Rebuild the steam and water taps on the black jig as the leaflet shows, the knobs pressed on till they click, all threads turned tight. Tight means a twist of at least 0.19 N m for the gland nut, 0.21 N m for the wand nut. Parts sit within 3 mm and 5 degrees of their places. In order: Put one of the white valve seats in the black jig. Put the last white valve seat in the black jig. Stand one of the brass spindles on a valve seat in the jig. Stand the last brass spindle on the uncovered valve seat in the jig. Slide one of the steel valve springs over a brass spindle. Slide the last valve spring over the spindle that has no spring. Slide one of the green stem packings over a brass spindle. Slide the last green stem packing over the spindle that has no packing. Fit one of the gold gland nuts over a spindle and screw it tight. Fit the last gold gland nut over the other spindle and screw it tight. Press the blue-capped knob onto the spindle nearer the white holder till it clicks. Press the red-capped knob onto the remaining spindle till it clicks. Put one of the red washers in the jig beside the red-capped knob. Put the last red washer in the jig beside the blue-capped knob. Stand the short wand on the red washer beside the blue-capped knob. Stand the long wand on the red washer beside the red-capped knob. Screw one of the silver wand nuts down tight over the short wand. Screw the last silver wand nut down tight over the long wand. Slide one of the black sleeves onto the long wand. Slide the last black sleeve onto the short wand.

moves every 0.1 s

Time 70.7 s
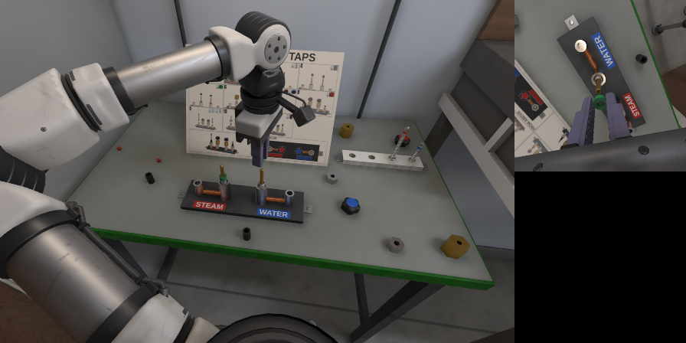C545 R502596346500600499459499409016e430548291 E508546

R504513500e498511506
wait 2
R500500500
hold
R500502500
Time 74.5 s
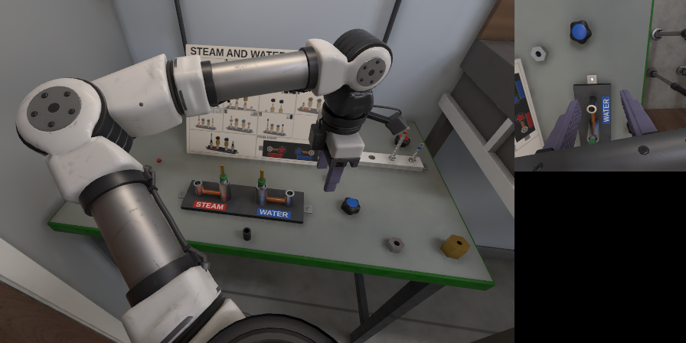C545 R536598335500600500509500400051e449548312 E508546

R551509484500477500500e541504530
R552509484500477500500e545498526
R552509484500478499500e546504525
R552508484500478499500e548504522
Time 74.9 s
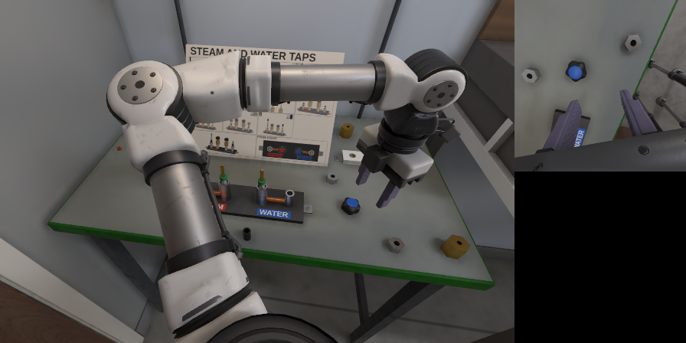C545 R559602328500600500541500409051e468549324 E508546

R551509485500477500500e550500517
R551508485500477500500e552506516
R552509484500478499500e552508513
R551510484500477499500e552501507
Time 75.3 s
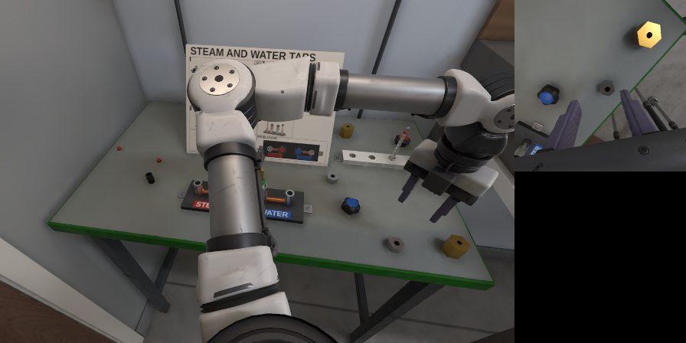C545 R581606321499600500568500427051e491551331 E508546

R550511484500476500500
R548514485500478500500
R543518487500481499500
R528521492500489499500
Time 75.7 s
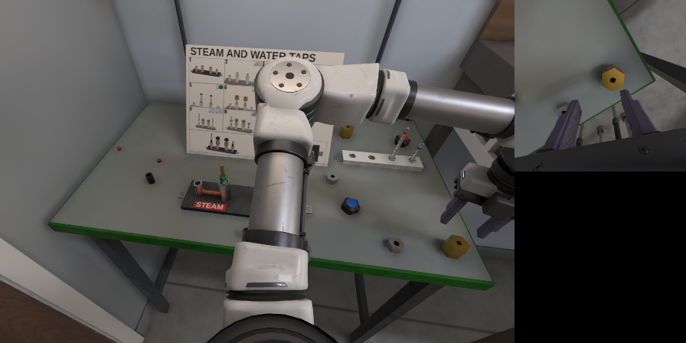C545 R601612315499600499588501452051e512551331 E508546

R513520496
R504513499
hold
hold
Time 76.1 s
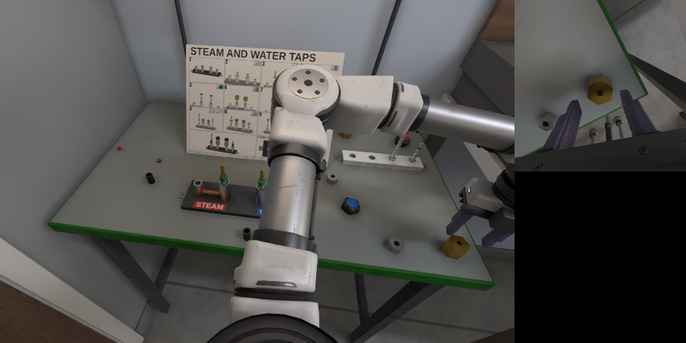C545 R604618314500600499589500455051e516553332 E508546

hold
hold
R500500501500493500500
R500501501500486500500
R500502500500479500500
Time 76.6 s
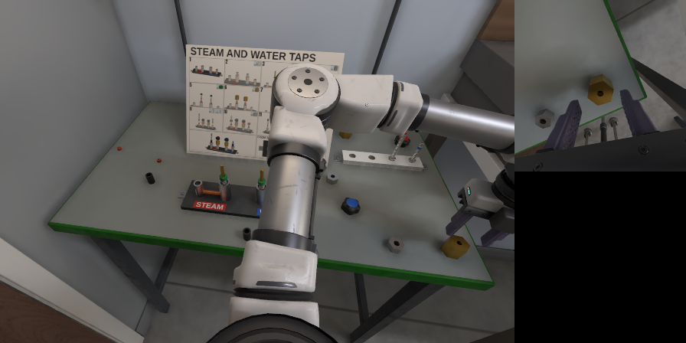C545 R604618314500600499593500464051e515553331 E508546

R500502500500473500500e500497499
R500502500500470500500e500509503
R500503500500470500500
R500505500500474500500
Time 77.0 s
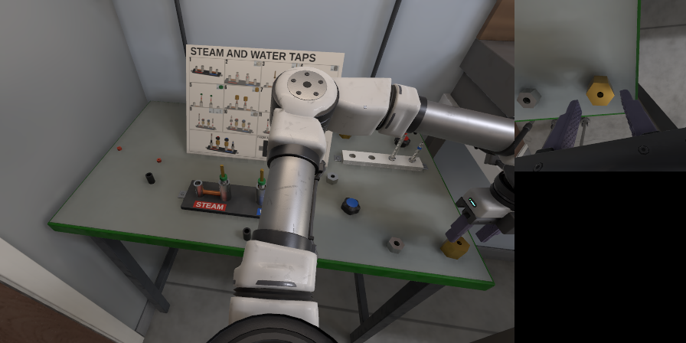C545 R604619314500600500600500505051e515554332 E508546

R500506500500480500500
R500513500500489500500
R500520500e502511503
R500522500
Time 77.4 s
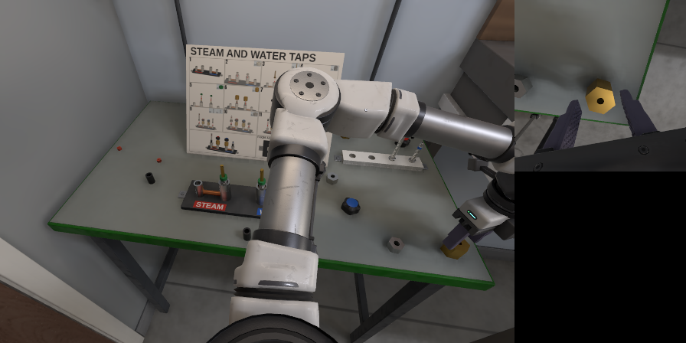C545 R604624314500600500597500524051e516555332 E508546

R500519500500500500477
R500510499
hold
R500500500
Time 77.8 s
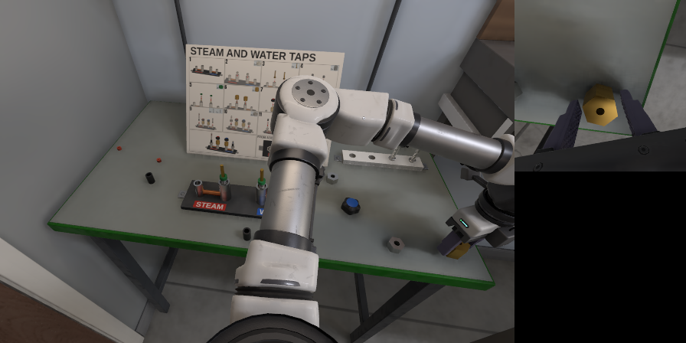C545 R604629314500600500597500524051e516558333 E508546

hold
hold
hold
hold
R498489501
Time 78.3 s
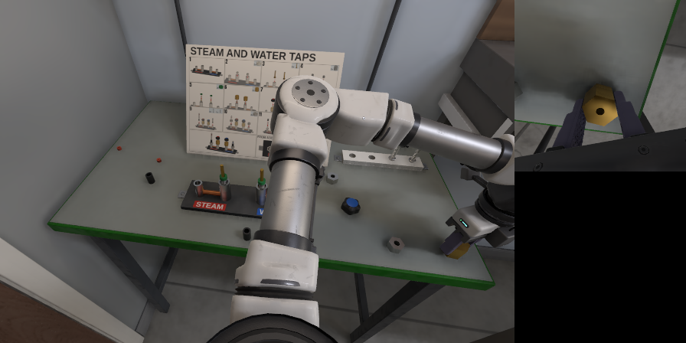C545 R604629314500600500597500524036e516558333 E508546

R493476503500500500490
R480467506500498500500
R467465510500496500500e464485499
R458467512500495500500e456499502
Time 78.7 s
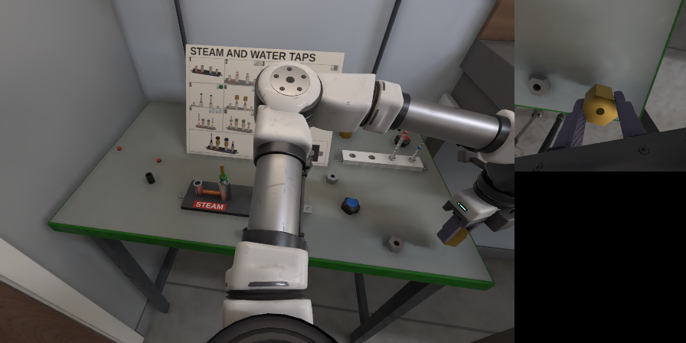C545 R596618316500600500596500527036e507552332 E508546

R455471514500494500500e453501500
R453474515500494501500e451496495
R451474515500494501500
R451476515500495500500
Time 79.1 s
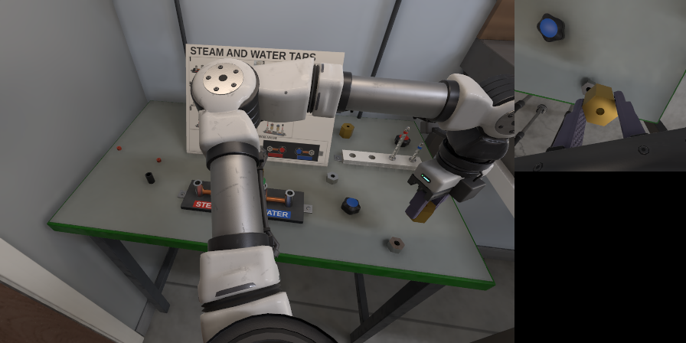C545 R577605322500600500594500535036e486550330 E508546

R450477515500495500500
R450479515499494501500
R449481516500494501500
R449484516500494501500e455503480
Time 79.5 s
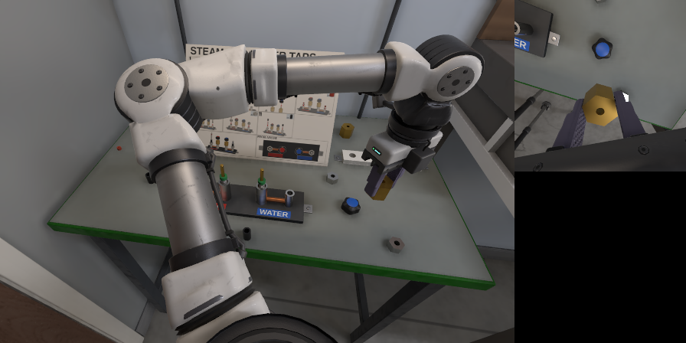C545 R555597329500600500591500542036e465548322 E508546

R448486516500494500500
R447489516499494500500
R447491516500493501500e461497469
R447493516500493501500
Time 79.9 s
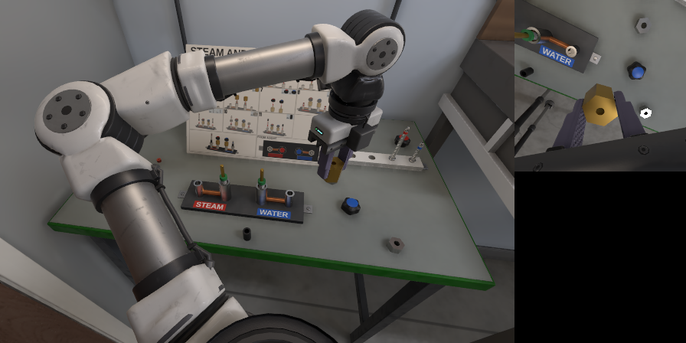C545 R533592336500600500586500551036e447550311 E508546

R447494517500494500500
R446497517500493500500
R448501516500492501500
R458514513500495501500
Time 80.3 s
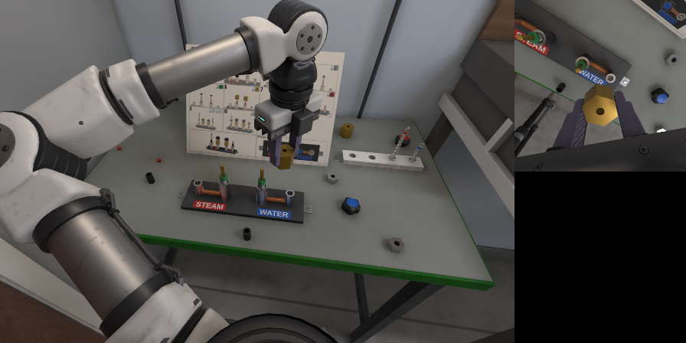C545 R510591343500600500580500560036e434553299 E508546

R471527509500498500500
R485531505
R495526501
R500514500
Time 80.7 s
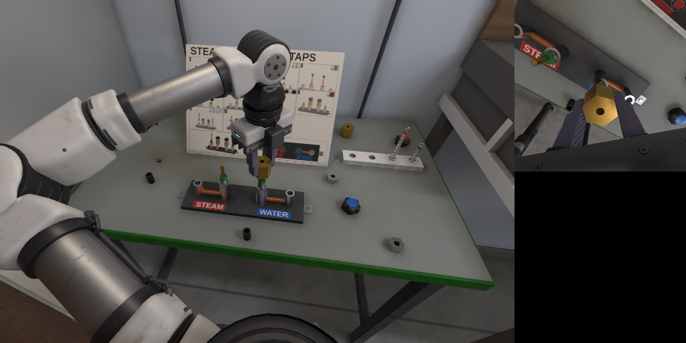C545 R502602346500600499579500561036e428559295 E508546

hold
R501500500
hold
hold
R500501500
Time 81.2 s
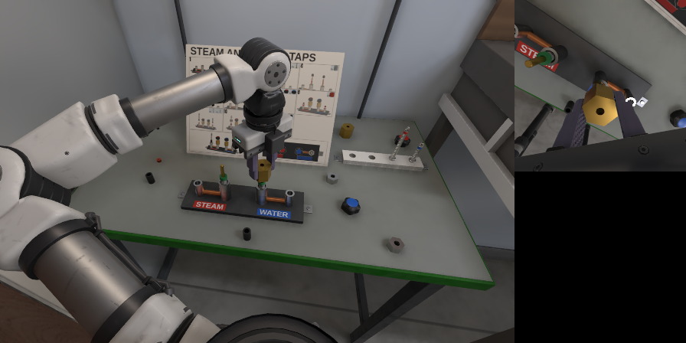C545 R502604346500600500579500561036e428560295 E508546

R500504500e499505501
R500505500e499506501
R500505500
R500505500
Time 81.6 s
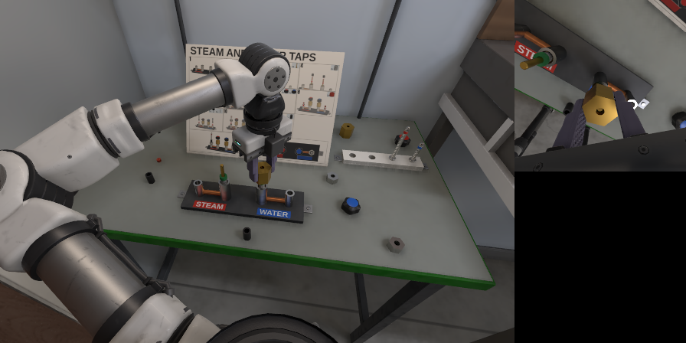C545 R502606346500600499579500561036e428562296 E508546

R500505500
R500505500
R500505500
R500505500
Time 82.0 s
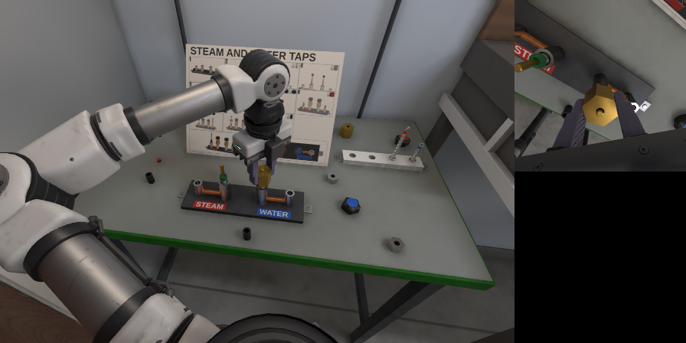C545 R502608346500600500579500561036e428563296 E508546

R500505500
R500505500
R500505500
R499505500
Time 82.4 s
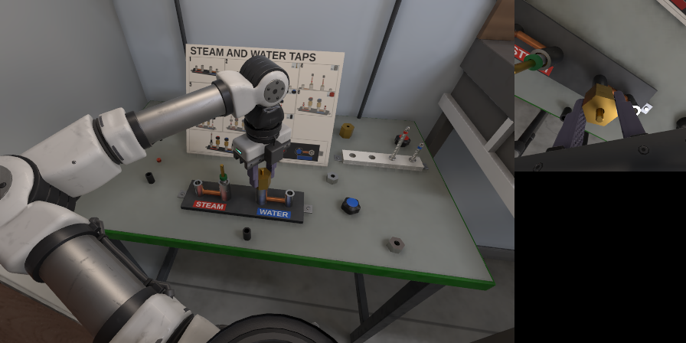C545 R502611346500600499579500561036e428564296 E508546

R499505500
R500505500
R501504500
hold
R500500500
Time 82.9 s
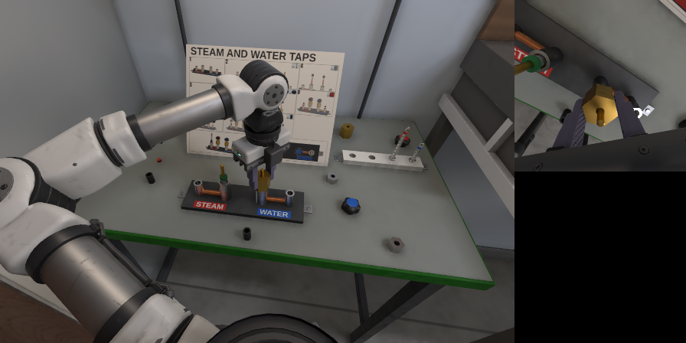C545 R502612346500600500579500561036e427565296 E508546

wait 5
R500499500
hold
hold
R501499500
hold
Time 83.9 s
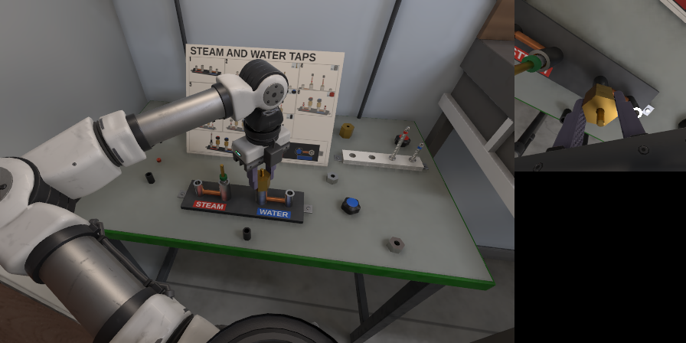C545 R502612346500600499579500561036e427564296 E508546

hold
hold
R500501500
R500502500
R500503500
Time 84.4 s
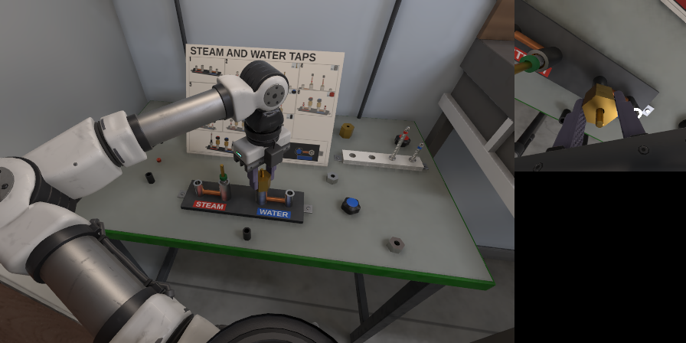C545 R502612346500600499579500561036e427565296 E508546

hold
R500500500
R500500500
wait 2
R500500500501521500500
R500500500501543500500
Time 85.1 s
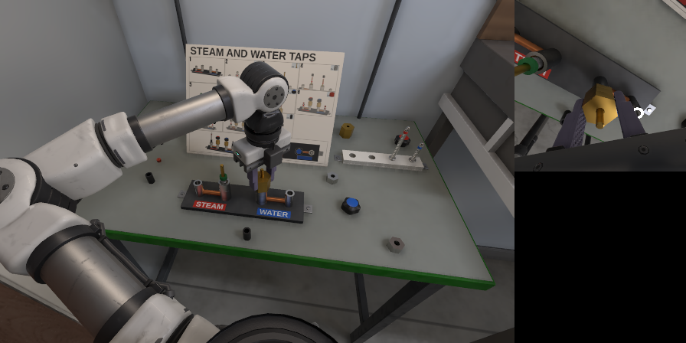C545 R502613346500600500586500552036e427566296 E508546

R500500500500553500500
R500500500500554500500e501497500
R500500500501554500500
R500500500501554500500
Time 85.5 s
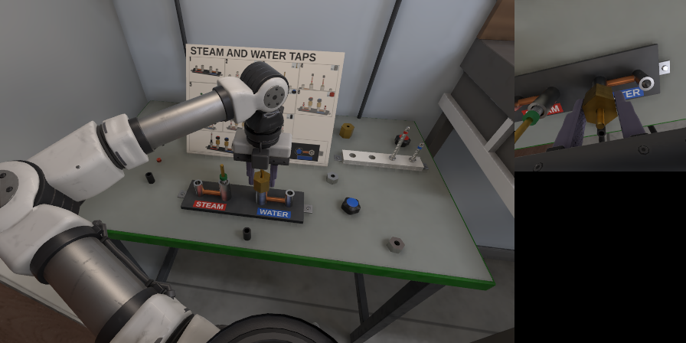C545 R502613346500600500597500476036e427567296 E508546

R500500500500554500500e500497499
R500500500500553500500
R500500500500553500500
R500500500500554500500e500500500
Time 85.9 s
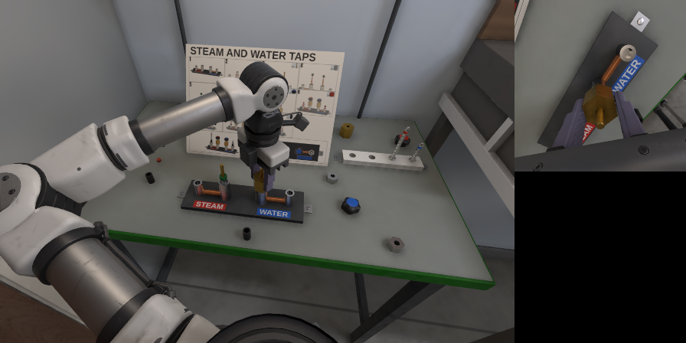C545 R502613346500600500551500414036e427569297 E508546

R500500500500554500500e500492498
R500500500500554500500
R500500500500554500500e500507502
R500500500500553500500e500496499
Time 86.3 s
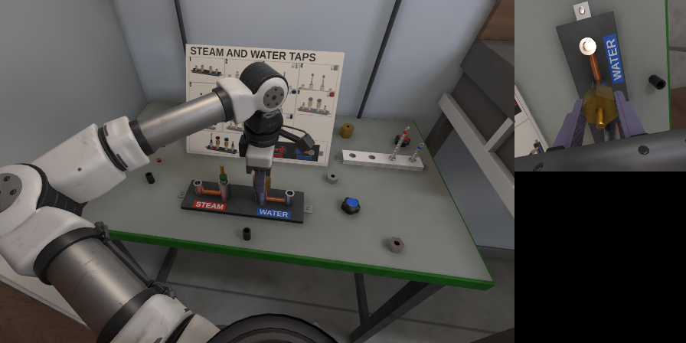C545 R502613346500600499475499403036e427568297 E508546

R500500500500553500500
R500500500500554500500
R500500500500554500500e499499499
R500500500500554500500e500492498
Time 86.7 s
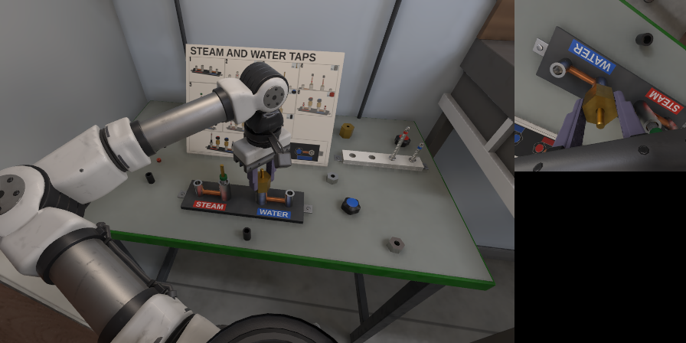C546 R502613346500600499413500450036e427568297 E508546

R500500500500554500500
R500500500500554500500e499503500
R500500500500553500500e500496499
R500500500500550500500
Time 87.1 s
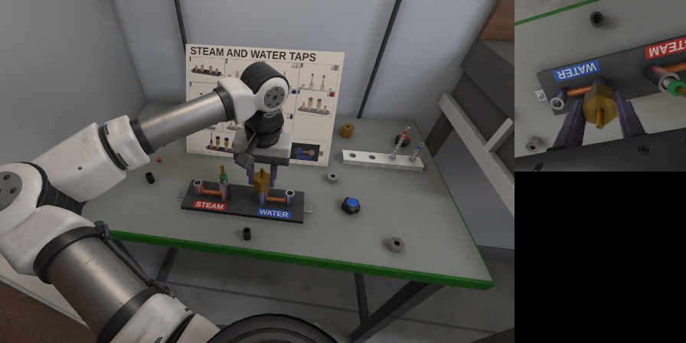C545 R502613346500600499403500526036e427567297 E508546

R500500500500532500500
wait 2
R500500500500500500500
R500500500500500500511
hold
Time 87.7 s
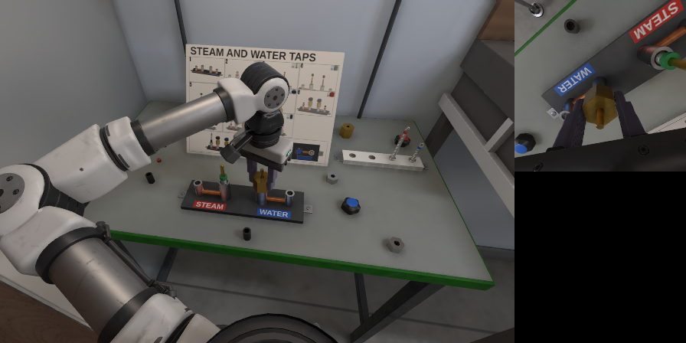C545 R502613346500600499415500552036e427569297 E508546

hold
hold
hold
hold
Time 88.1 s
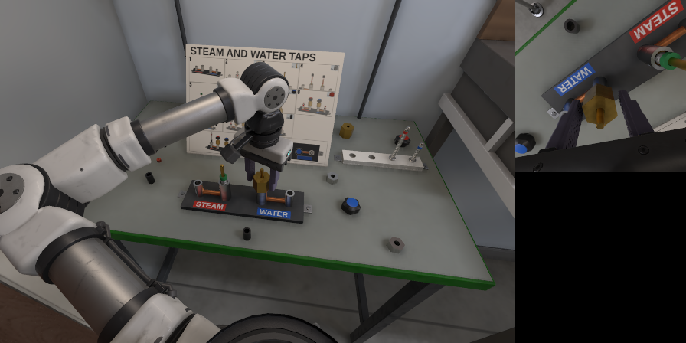C545 R502613346500600499415500552047e427569297 E508546

R500500500500497500500
R500500500500477500500
R500500500500456500500
R500500500500446500500
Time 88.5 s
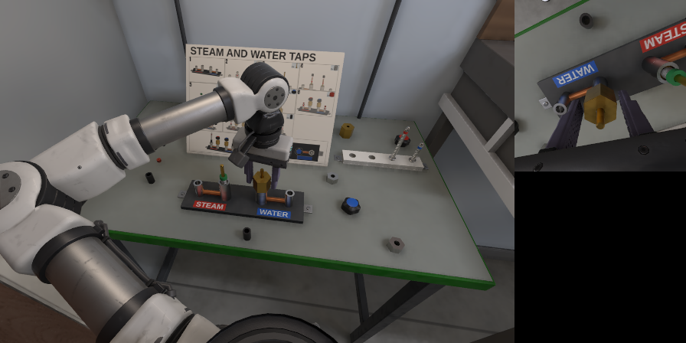C545 R502613346500600499402500522047e427566296 E508546

R500500500500444500500
R500500500500443500500e501480494
R500500500500443500500
R500500500501443500500
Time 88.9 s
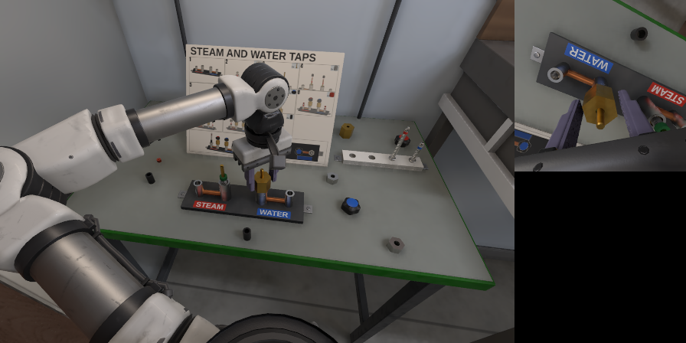C545 R502613346500600499418499442047e428559294 E508546

R500500500500444500500
R500500500500444500500
R500500500500443500500e500494497
R500500500500443500500e499498498
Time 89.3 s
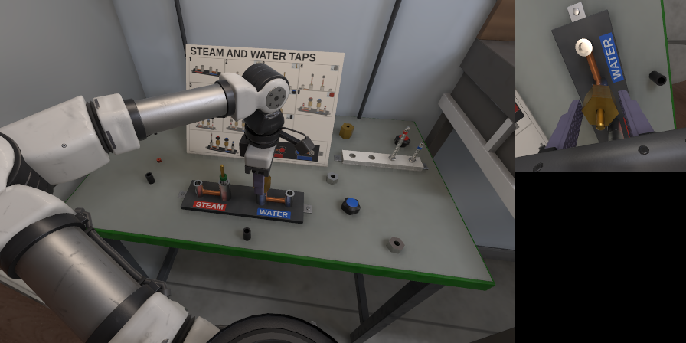C545 R502613346500600499488499401047e429553293 E508546

R500500500501443500500e499501499
R500500500501444500500e499501499
R500500500500444499500e500499499
R500500500500443499500e500502501
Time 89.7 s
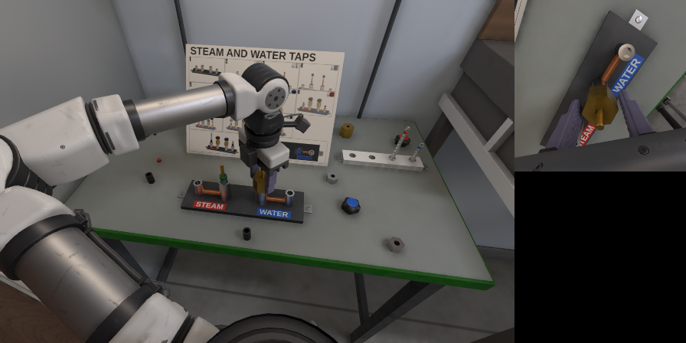C545 R502613346500600500565500424047e429552292 E508546

R500500500500443500500
R501500500500444500500e500502501
R500499500500444500500e501501501
R500500500500443500500e500502501
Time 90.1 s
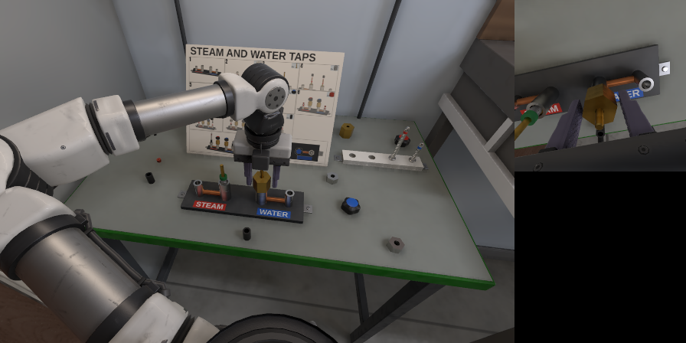C545 R502613346500600500600500497047e429552292 E508546

R500500500500443500500e500500500
R500500500500443500500e501498500
R500500500500443500500e500501501
R500500500500444500500
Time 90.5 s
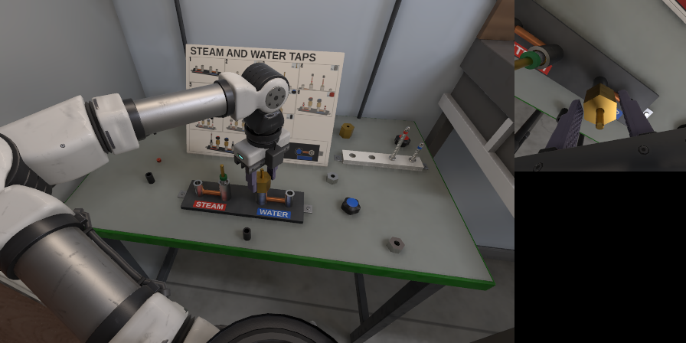C545 R502613346500600500569500573047e429552292 E508546

R500500500500446500500e500503501
R499500500500454500500e499505501
R500500500500465500500
R500500500500481500500
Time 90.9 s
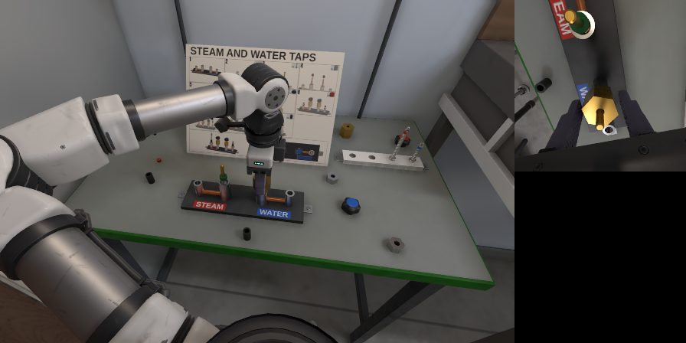C546 R502613346500600500508500600047e429552292 E508546

R500500500500494500500
hold
R500500500500500500482
hold
hold
